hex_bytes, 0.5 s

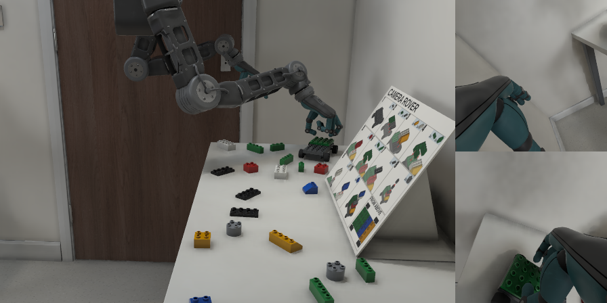R 310 395 1488, 2 100 3, 89 0 -45, 24, tips 16 20 108, 16 74 108, 6 44 74, -10 40 66. L 96 329 1857, 1 100 0, -100 1 -6, 96, tips 15 12 123, 21 -106 124, 4 -106 125, -13 -107 122. Base. Camera 449, 0 29 96, 100 -1 0

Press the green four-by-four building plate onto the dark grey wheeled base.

7C27C89688157BA7FDD8F80682C7FC80B7BF7FD8007F37FE800800800800800800800800800000800800800800800800800800800800800800800800800
